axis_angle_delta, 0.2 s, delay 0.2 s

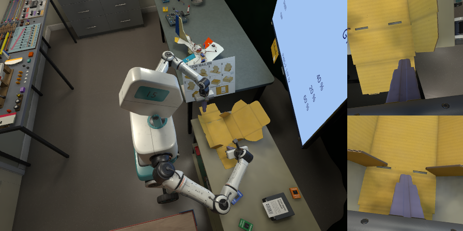R 488 -80 19, -4 54 -84, 100 7 0, 0. L 407 238 49, 2 -19 -98, -100 -7 -1, 0. Base. Camera 107 -502 1303, 5 51 -86, 98 -20 -7

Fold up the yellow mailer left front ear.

right position: 0.0 -0.1 -2.0; rotation: -0.91 0.38 -0.14 1.0
left position: -1.1 1.5 -0.1; rotation: 0.99 0.15 0.02 4.0; gripper: 0.0
base: 0.0 0.0 0.0
